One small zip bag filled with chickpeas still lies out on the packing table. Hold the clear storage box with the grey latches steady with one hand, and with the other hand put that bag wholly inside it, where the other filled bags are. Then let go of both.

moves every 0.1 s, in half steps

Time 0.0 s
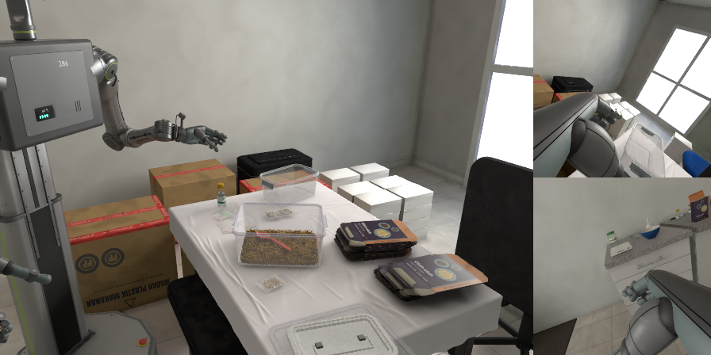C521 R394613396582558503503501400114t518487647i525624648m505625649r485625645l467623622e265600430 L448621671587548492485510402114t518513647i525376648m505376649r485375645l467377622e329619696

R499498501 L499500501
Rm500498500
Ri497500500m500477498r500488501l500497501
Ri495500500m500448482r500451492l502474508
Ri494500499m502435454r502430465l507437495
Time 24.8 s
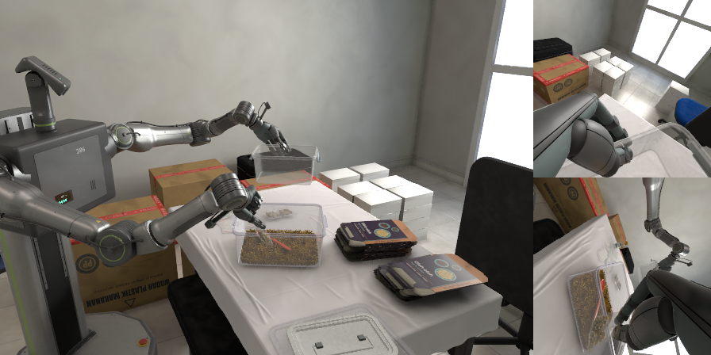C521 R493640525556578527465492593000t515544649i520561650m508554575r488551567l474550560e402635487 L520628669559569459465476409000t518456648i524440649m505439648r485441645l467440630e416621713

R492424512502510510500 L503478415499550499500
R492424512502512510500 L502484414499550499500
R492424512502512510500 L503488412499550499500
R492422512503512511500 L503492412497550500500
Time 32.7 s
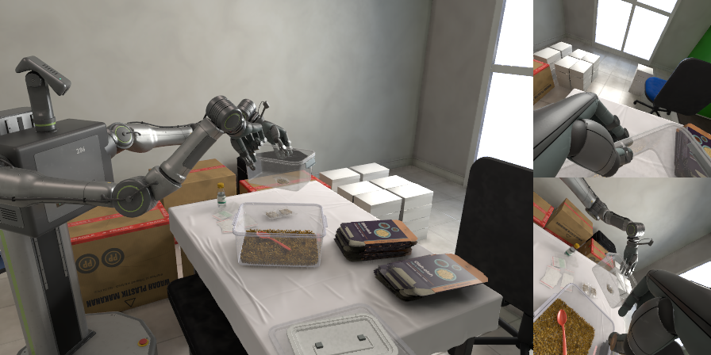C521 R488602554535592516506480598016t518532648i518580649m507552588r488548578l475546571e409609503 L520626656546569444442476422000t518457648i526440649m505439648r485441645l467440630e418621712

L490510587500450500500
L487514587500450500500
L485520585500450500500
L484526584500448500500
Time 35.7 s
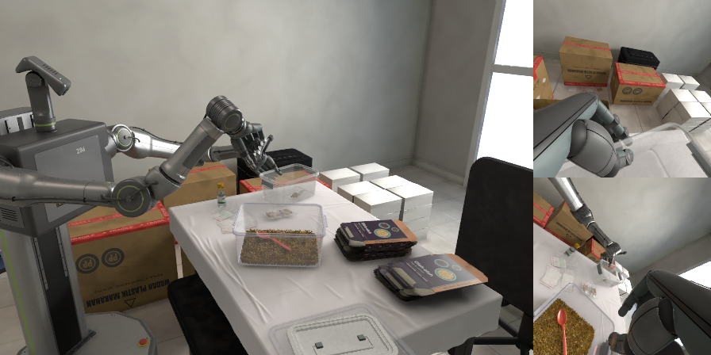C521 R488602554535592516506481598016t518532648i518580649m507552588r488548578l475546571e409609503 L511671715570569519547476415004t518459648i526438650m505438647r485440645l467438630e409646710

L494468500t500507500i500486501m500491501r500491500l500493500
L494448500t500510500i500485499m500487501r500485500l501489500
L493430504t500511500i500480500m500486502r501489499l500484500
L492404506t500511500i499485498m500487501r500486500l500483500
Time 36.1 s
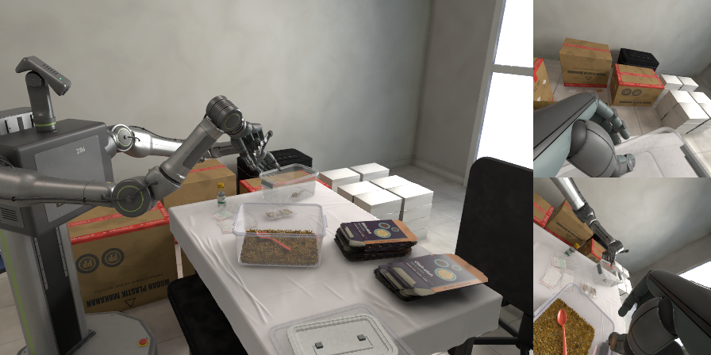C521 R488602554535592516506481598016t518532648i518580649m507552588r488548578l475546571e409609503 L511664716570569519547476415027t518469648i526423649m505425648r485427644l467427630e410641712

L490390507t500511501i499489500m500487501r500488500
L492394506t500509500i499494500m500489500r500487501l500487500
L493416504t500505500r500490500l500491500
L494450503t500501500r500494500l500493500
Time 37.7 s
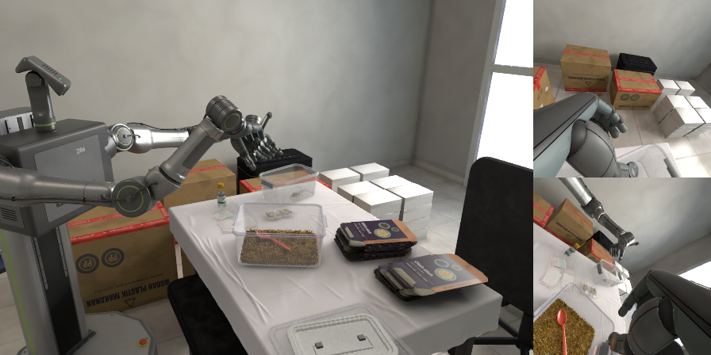C521 R488602554535592516506481598016t518532648i518580649m507552588r488548578l475546571e409609503 L510645717570569519547476415050t518479648i525411649m504410649r485410645l467407630e411627716

done
